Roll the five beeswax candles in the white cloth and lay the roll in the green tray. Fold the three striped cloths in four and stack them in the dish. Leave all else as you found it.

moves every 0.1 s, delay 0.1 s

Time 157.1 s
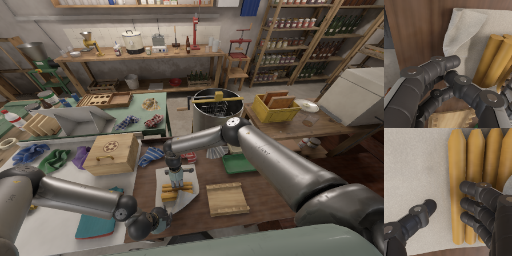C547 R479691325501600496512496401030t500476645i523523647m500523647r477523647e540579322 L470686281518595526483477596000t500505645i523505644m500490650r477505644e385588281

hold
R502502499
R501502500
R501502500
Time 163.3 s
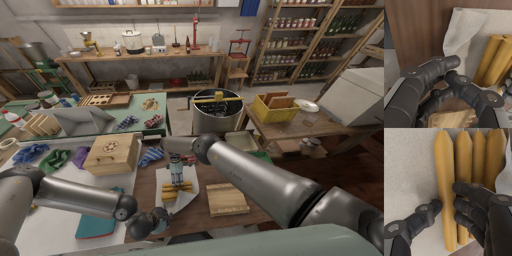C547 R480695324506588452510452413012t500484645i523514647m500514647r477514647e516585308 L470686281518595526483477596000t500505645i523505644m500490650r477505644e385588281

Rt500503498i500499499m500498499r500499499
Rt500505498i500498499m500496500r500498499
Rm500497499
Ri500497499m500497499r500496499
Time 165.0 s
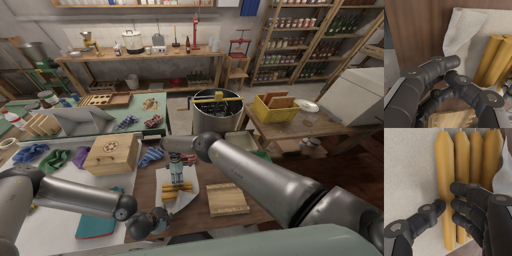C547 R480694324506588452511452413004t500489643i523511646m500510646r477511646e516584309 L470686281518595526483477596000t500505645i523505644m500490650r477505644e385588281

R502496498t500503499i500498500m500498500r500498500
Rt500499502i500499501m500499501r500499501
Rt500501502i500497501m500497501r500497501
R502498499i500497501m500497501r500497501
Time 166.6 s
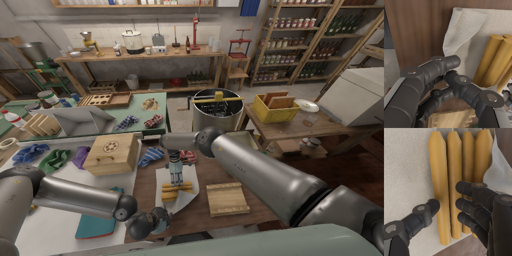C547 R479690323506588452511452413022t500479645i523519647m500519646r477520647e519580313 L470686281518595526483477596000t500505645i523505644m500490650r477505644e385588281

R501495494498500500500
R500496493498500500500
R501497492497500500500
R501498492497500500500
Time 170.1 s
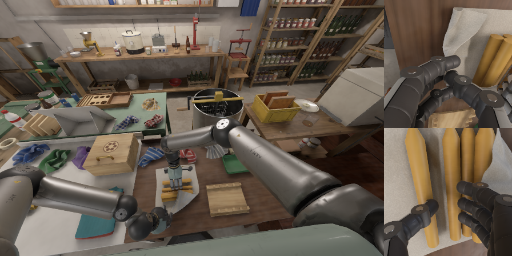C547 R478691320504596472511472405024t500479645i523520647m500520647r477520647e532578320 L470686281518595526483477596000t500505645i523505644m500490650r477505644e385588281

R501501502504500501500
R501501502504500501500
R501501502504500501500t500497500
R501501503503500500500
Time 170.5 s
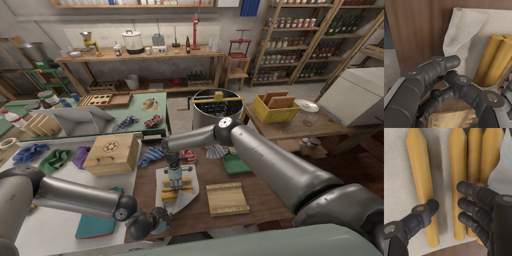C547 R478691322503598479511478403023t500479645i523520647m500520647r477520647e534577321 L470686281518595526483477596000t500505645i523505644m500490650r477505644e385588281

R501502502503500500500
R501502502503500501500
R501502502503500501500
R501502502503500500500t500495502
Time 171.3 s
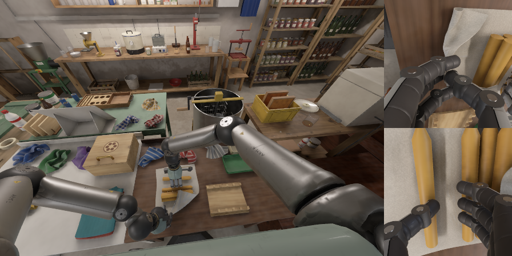C547 R478692325502599486512486402023t500480644i523520647m500520647r477520647e535577321 L470686281518595526483477596000t500505645i523505644m500490650r477505644e385588281

Rt500493503
hold
Rt500492502
hold
Rt500492502
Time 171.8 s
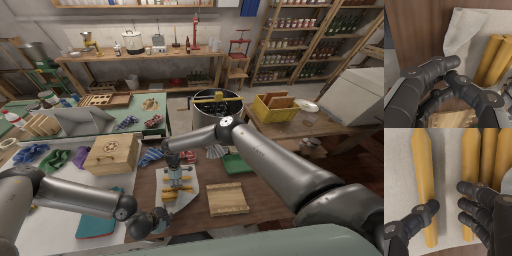C547 R478692325502599487512486402023t500480645i523520647m500520647r477520647e535577321 L470686281518595526483477596000t500505645i523505644m500490650r477505644e385588281

Rt500492502
Rt500491502i500502500m500501500r500501500
Rt500487502i500504500m500504500r500504500
R502501500500500500500i500504500
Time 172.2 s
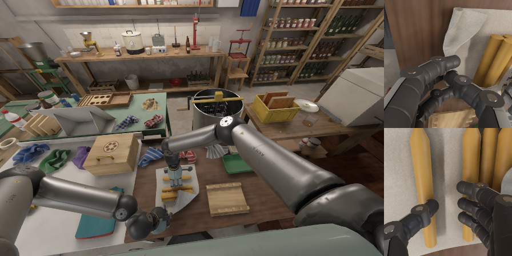C547 R478692325502599487512486402025t500478645i523520647m500520647r477520647e535577321 L470686281518595526483477596000t500505645i523505644m500490650r477505644e385588281

R501499500t500487501
R501497500501500501500
R501496502502500501500t500503499
R501498503504500501500t500507499
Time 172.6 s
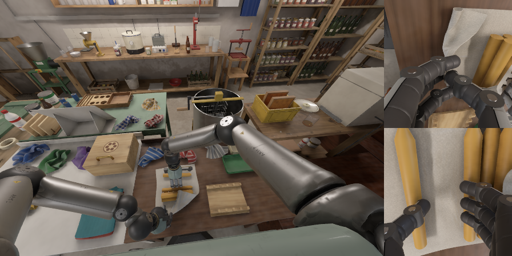C547 R478692325502599488512488401041t500466646i523524647m500524647r477524647e536576321 L470686281518595526483477596000t500505645i523505644m500490650r477505644e385588280

R500499504505499501500t500508499
R500499505504499501500
R500499504504500501500
R501500503504500501500
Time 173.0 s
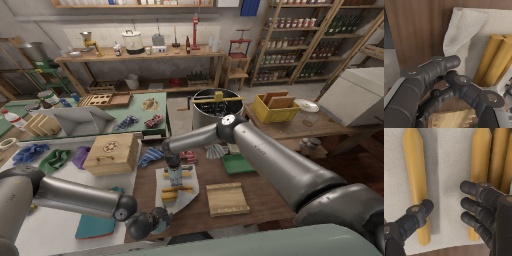C547 R478691328500600494512494401034t500473645i523524647m500524647r477524647e536575322 L470686281518595526483477596000t500505645i523505644m500490650r477505644e385588281

R501500502503500500500
R501499502502500500500
hold
hold
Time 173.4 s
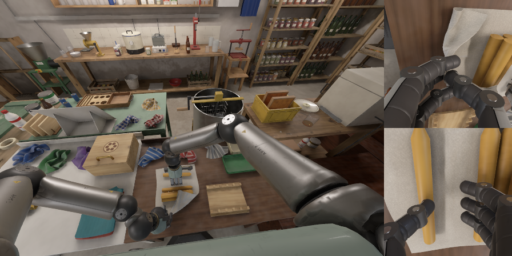C547 R477692329500600498512498401033t500474645i523524647m500524647r477524647e536575322 L470686281518595526483477596000t500505645i523505644m500490650r477505644e385588281

hold
hold
hold
R500500499
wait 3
R501498500t500499500i500502500m500502500r500502500
R501496500
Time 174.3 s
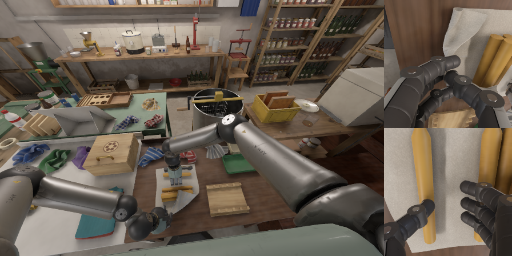C547 R477692329500600498512498401033t500474645i523524647m500524647r477524647e536575322 L470686281518595526483477596000t500505645i523505644m500490650r477505644e385588281

R502495499
R502494499
R501494501500501500500
R500496504500502500500
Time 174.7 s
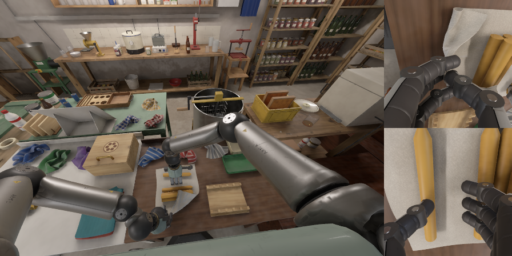C547 R477690330500600498512498401036t500473645i523526647m500526647r477526647e537574322 L470686281518595526483477596000t500505645i523505644m500490650r477505644e385588281

R499498506500502500500
R499499506500502500500
R499499506500503501500
R500499506501503501500
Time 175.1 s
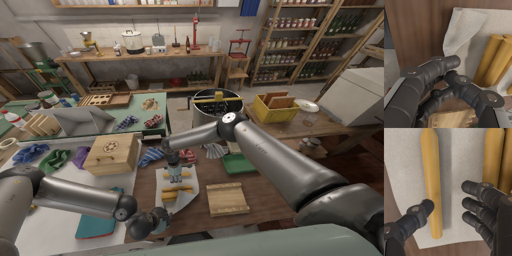C547 R477689332500600498509498400036t500473645i523526647m500526647r477526647e536574322 L470686281518595526483477596000t500505645i523505644m500490650r477505644e385588281

R500499507501503500500
R500499507500502500500
R500499506500502500500
R500500505500502500500
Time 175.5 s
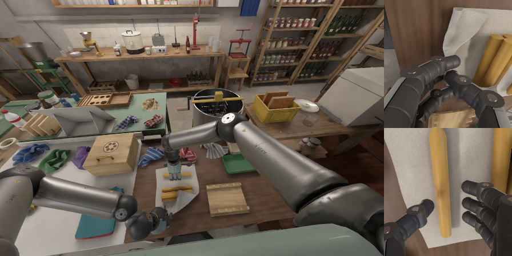C547 R476689336500600498505498400036t500473645i523526647m500526647r477526647e535574322 L470686281518595526483477596000t500505645i523505644m500490650r477505644e385588281

R500500503500502500500
R501499502
hold
hold
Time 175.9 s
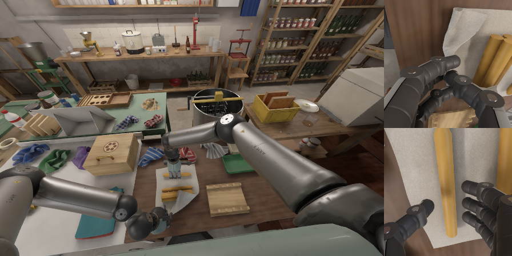C547 R476689337500600498503498400036t500473645i523526647m500526647r477526647e535575321 L470686281518595526483477596000t500505645i523505644m500490650r477505644e385588281

hold
R501501499t500502500i500499500m500499500r500499500
R501502499t500506498i500497499m500497499r500497499
R501503499t500502500i500499500m500499500r500499500
R501505499i500499500m500499500r500499500
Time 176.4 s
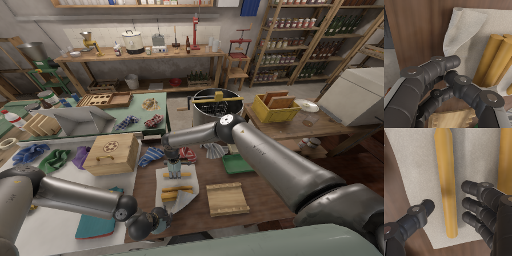C547 R476690337500600498503498400032t500475645i523524646m500524646r477524646e534575321 L470686281518595526483477596000t500505645i523505644m500490650r477505644e385588281

R501506499
R501507499t500499500
R501507498
R501507498
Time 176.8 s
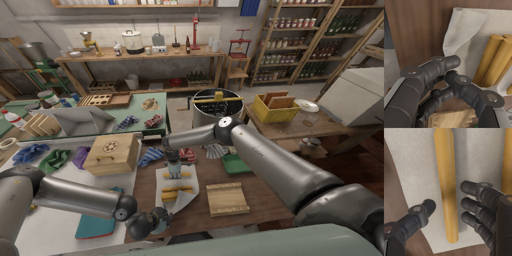C547 R476693337500600498503498400032t500475645i523524647m500524647r477524647e533578320 L470686281518595526483477596000t500505645i523505644m500490650r477505644e385588281

R501506499
R501506499
R501504499
R501503499
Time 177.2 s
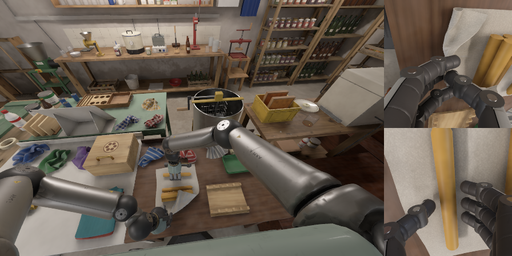C547 R476697337500600498503498400032t500475645i523524647m500524647r477524647e532580319 L470686281518595526483477596000t500505645i523505644m500490650r477505644e385588281

hold
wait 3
Rt500501500i500498500m500498500r500498500
Rt500505500i500495500m500495500r500495500
Ri500495500
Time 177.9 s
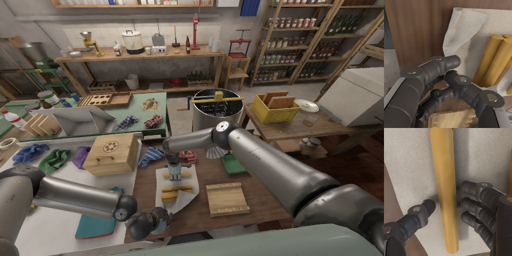C547 R476697337500600498503498400031t500475645i523523647m500524647r477523647e532580319 L470686281518595526483477596000t500505645i523505644m500490650r477505644e385588281

Rt500505500i500495500m500495500r500495500
Rt500505500i500495500m500495500r500495500
Rt500505500i500495500m500495500r500495500
Rt500500501i500495500m500495500r500495500
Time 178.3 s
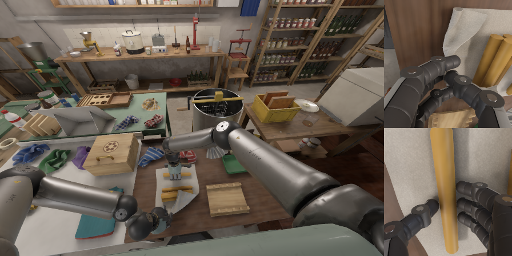C547 R476697337500600498503498400021t500480645i523518647m500518647r477518647e532580319 L470686281518595526483477596000t500505645i523505644m500490650r477505644e385588281

Rt500502499i500499499m500499499r500499499
Rt500507498i500497499m500498499r500498499
Rt500512495i500496498m500497498r500497498
Rt500512495m500496498r500495498
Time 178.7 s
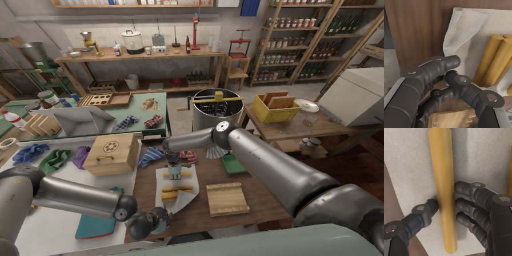C547 R476697337500600498502498400020t500480645i523517647m500517647r477517647e532580319 L470686281518595526483477596000t500505645i523505644m500490650r477505644e385588281

Rt500512496i500494498m500494498r500494498
Rt500510496
Ri500493498
hold
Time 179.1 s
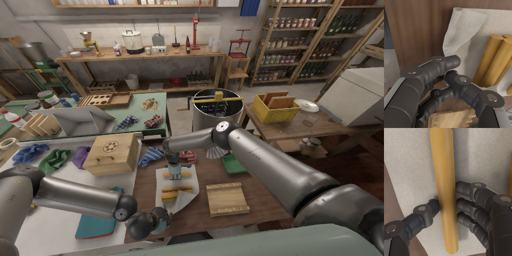C547 R476697337500600498503498400018t500482644i523517647m500517646r477517646e532580319 L470686281518595526483477596000t500505645i523505644m500490650r477505644e385588281

hold
R501496498
R501493498499500500500
R502490498498499500500
R502488497497499500500
R502485497497499500500
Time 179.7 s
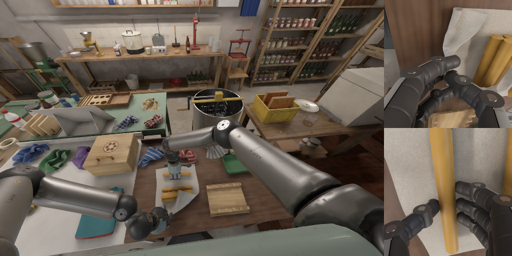C547 R476694337500600496503496400018t500481644i523517647m500517646r477517646e533578320 L470686281518595526483477596000t500505645i523505644m500490650r477505644e385588281

R501483496496499500500
R501484493494499499500
R502486490493499499500
R502490486493498500500
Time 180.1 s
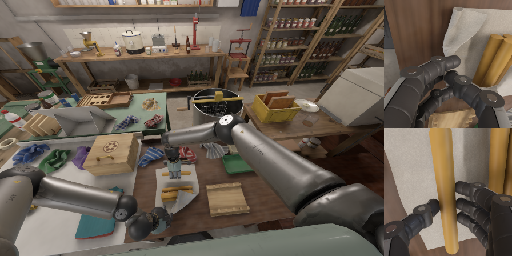C547 R476688334501599489505489401018t500481644i523517647m500517646r477517646e534574321 L470686281518595526483477596000t500505645i523505644m500490650r477505644e385588281

R503495484492498500500
R504497483491499499500
R504497483491499499500
R503497483492499499500
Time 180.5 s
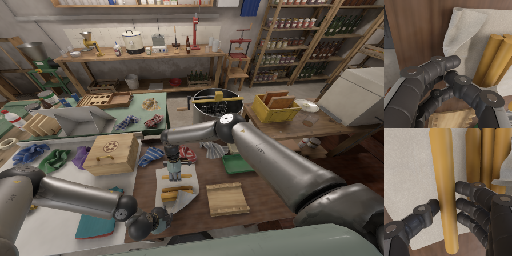C547 R477686327502597476507476403018t500481644i523517647m500517646r477517646e534575321 L470686281518595526483477596000t500505645i523505644m500490650r477505644e385588281

R503497483492499500500
R503498483492499500500
R504500483492499499500
R503503485493499499500
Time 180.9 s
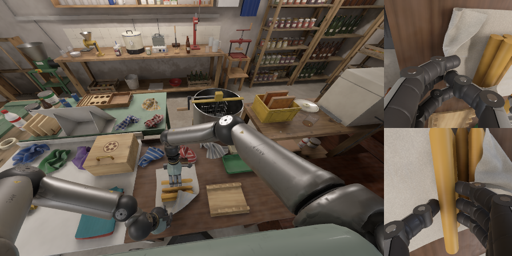C547 R478685320503594465508465407018t500481644i523517647m500517646r477517646e533577320 L470686281518595526483477596000t500505645i523505644m500490650r477505644e385588281

R502504487494499500500
R502503491496500500500
R502502494497500500500
R502501496
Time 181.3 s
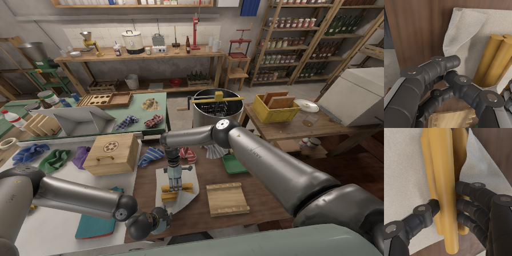C547 R479687316504590457509457410018t500481644i523517647m500517646r477517646e531579319 L470686281518595526483477596000t500505645i523505644m500490650r477505644e385588281

R501500498500500500500
hold
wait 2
L501500498
R501500498 L501500497
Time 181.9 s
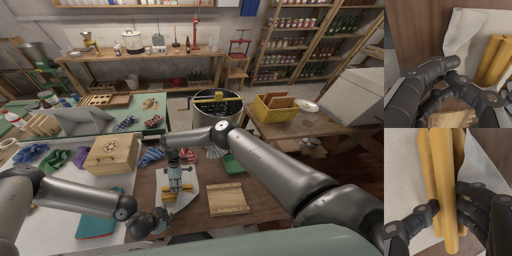C547 R479687315504590457509456410018t500481644i523517647m500517646r477517646e531579318 L470686281518595526483477596000t500505645i523505644m500490650r477505644e385589281

L501501496
R501500498499499500500 L501501496
R500501499 L501501496
R500501498 L501501496
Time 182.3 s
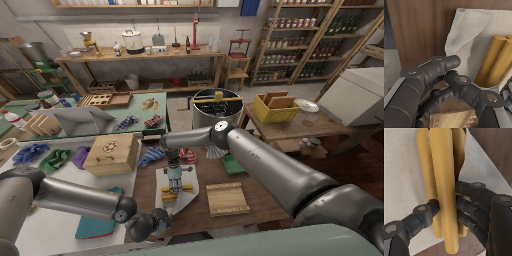C547 R478688315505590456510456411018t500481644i523517647m500517646r477517646e529580318 L470687279518595526483477596000t500505645i523505644m500490650r477505644e385589280

L501501496
R501500499 L502501496501500501500
R501501499499500500500 L502501496
L501500497
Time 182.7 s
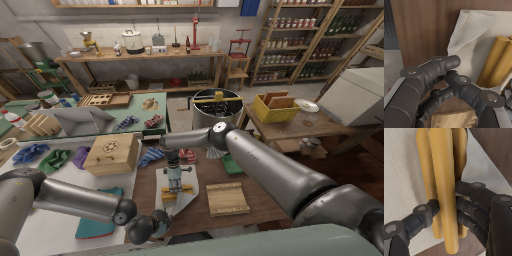C547 R478688314505589456510455411018t500481645i523517647m500517646r477517646e529580317 L470688278517595527483476596000t500505645i523505644m500490650r477505644e386590280

L500500498
hold
hold
L501499499
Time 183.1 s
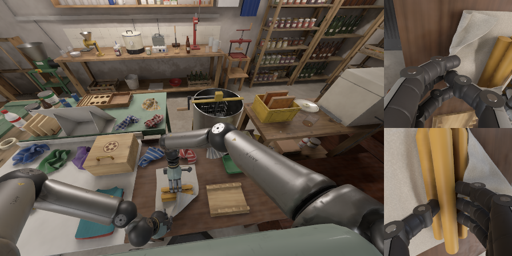C547 R478688314505589455510455411018t500481644i523517647m500517646r477517646e528581317 L470688277517595527483476596000t500505645i523505644m500490650r477505644e385590280

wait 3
R501500498
hold
R501500499
R501501499
R501501498
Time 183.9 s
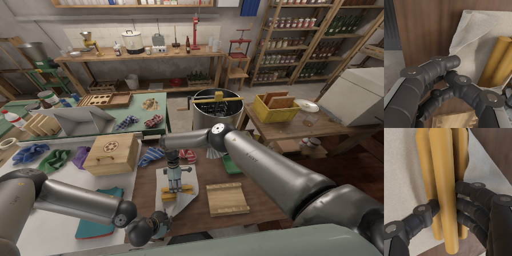C547 R478689314505589455510455411018t500481645i523517647m500517646r477517646e528581317 L470688277517595527483476596000t500505645i523505644m500490650r477505644e385590280

R501501498
hold
R501501498
hold
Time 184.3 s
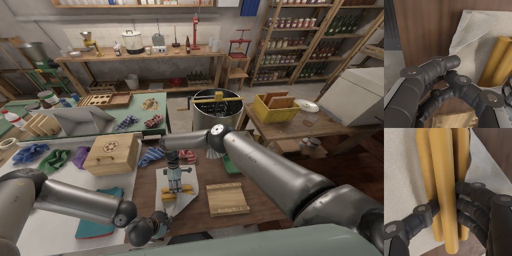C547 R478690314505589455510455411018t500481644i523517647m500517646r477517646e528581316 L470688277517595527483476596000t500505645i523505644m500490650r477505644e385590280

R501501499
R501501499
hold
hold
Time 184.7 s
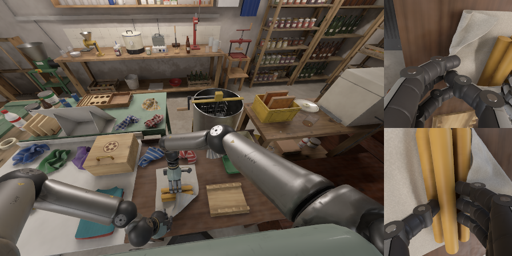C547 R478691314505589455510455411018t500481644i523517647m500517646r477517646e527582316 L470688277517595527483476596000t500505645i523505644m500490650r477505644e385590280

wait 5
Ri500494498
Rt500509497i500495498m500495499r500495499
Rt500503499i500499499m500499499r500499499
Rt500498500i500503500m500503500r500503500
Rt500496500i500504500m500504500r500504500
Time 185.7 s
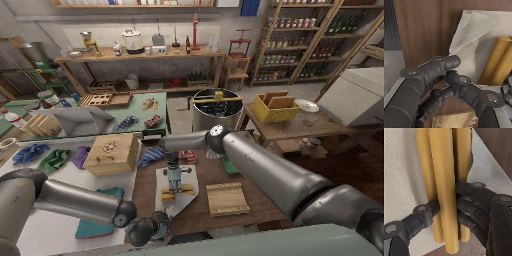C547 R478691314505589455510455411019t500481644i523518647m500518646r477518647e527582316 L470688277517595527483476596000t500505645i523505644m500490650r477505644e385590280

Rt500496500i500504500
Rt500496500i500502500m500503500
hold
Rt500498501m500501500
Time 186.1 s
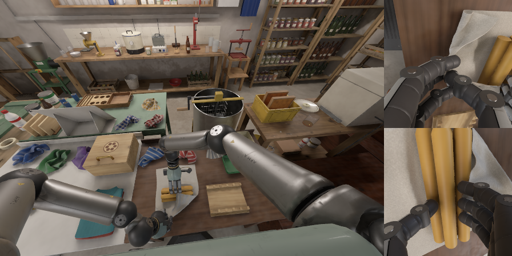C547 R478691314505589455510455411026t500478644i523521647m500521646r477521647e527582316 L470688277517595527483476596000t500505645i523505644m500490650r477505644e385590280

Rt500499501
Rt500500501
Rt500501500
Rm500499501
hold
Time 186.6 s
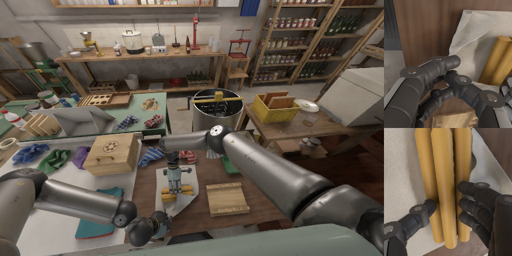C547 R478691314505589455510455411028t500476645i523521647m500521646r477521647e527582316 L470688277517595527483476596000t500505645i523505644m500490650r477505644e385590280

hold
hold
hold
R502497499501499500500
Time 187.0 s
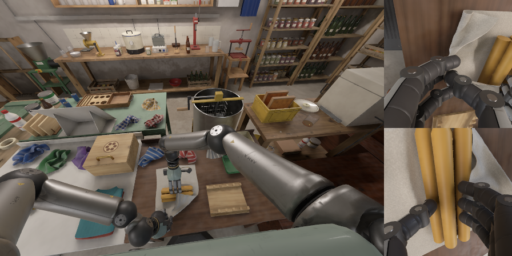C547 R478691314505589455510455411026t500477645i523521647m500520647r477521647e527582316 L470688277517595527483476596000t500505645i523505644m500490650r477505644e385590280

R502494499503499500500m500501500
R501490499504500500500
R501487499505500501500
R503484500506499501500
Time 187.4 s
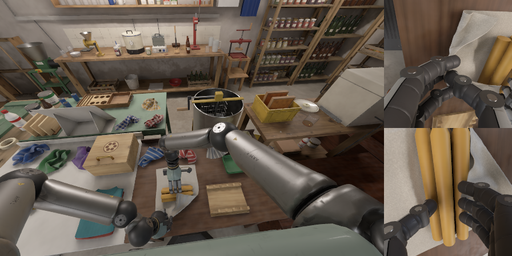C547 R478688314505591459510459410027t500477645i523521647m500521647r477521647e532579319 L470688277517595527483476596000t500505645i523505644m500490650r477505644e385590280

R505484500507499501500
R509486499507500501500
R513490497507500501500
R515491496507500501500
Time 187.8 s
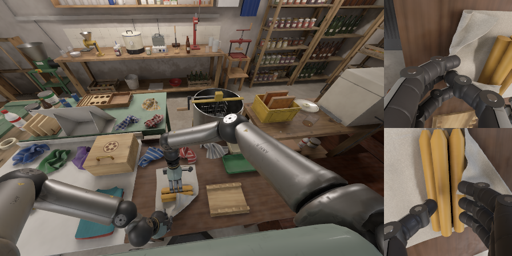C547 R481682315504595469512469406027t500477645i523521647m500521647r477521647e541574323 L470688277517595527483476596000t500505645i523505644m500490650r477505644e385590280

R517493496506500501500
R518494496506500501500
R517493497506500501500
R516493497506500500500
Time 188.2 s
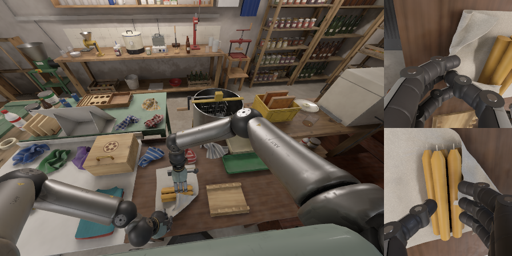C547 R487679314502598479512479403027t500477645i523521647m500521647r477521647e550571326 L470688277517595527483476596000t500505645i523505644m500490650r477505644e385590280

R517494496506500500500
R517494496505500501500
R518494496506500501500
R517495496506500500500
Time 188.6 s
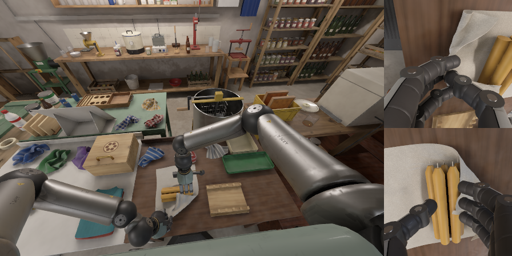C547 R494676313501599488512488401027t500477645i523521647m500521647r477521647e558568327 L470688278517595527483476596000t500505645i523505644m500490650r477505644e385590280

R517497495505500500500
R517499495504500501500
R517500496504500501500
R516500496503499500500
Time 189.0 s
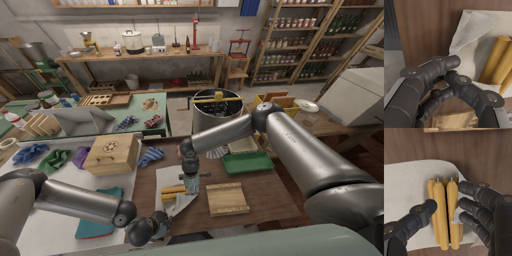C547 R502676312501600496512496401027t500477645i523521647m500521647r477521647e565568327 L470688278517595527483476596000t500505645i523505644m500490650r477505644e385590280

R514500496503500500500
R510500496
R507500497502500500500
hold
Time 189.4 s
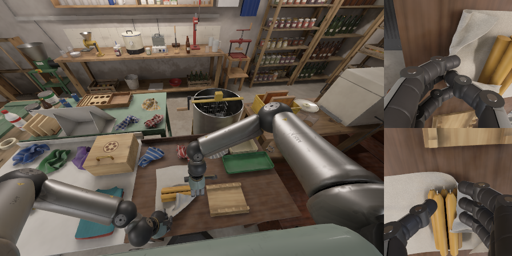C547 R507676311500600500512499401027t500477645i523521647m500521647r477521647e568568327 L470688278517595527483476596000t500505645i523505644m500490650r477505644e385590280

R501500499
hold
hold
R501499499 L500499500
L500497501499500500500
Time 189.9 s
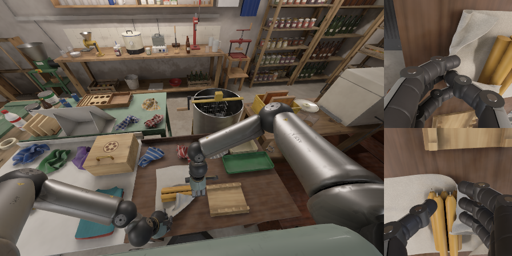C547 R507676311500600500513500401027t500477645i523521647m500521647r477521647e568568327 L470688278517595527483476596000t500505645i523505644m500490650r477505644e385590280

L500495503
L500495504498501500500
L501494505498501499500
L500493506498500499500
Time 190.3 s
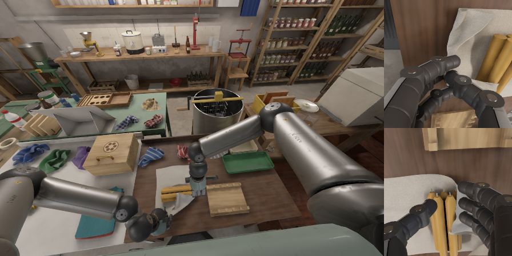C547 R507676311500600500513500401027t500477645i523521647m500521647r477521647e568568327 L470686280518595524484479596000t500505645i523505644m500490650r477505644e385588281

L500493506497500500500
L500493506497501500500
L500493506498501500500
L500493506498500499500
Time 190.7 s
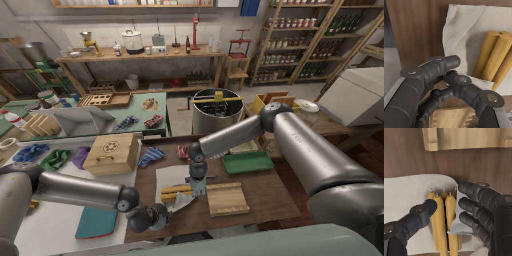C547 R507676311500600500512500401027t500477645i523521647m500521647r477521647e568568327 L470683283519596520485483597000t500505645i523505644m500490650r477505644e385585283

L500493506497500499500
L499493506497501500500
L500493506498501500500
L500494506498501499500
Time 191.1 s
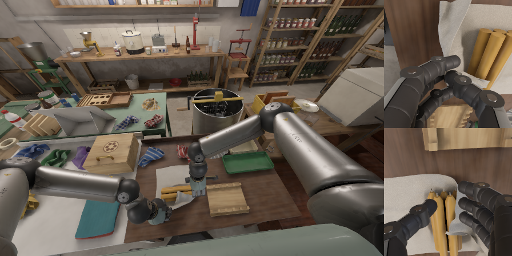C547 R507676311500600500513500401027t500477645i523521647m500521647r477521647e569568327 L469680286520597516485487598000t500505645i523505644m500490650r477505644e385582285

L500494507498501499500
L500495508498500500500
L500496508497500500500
L500496508497501499500
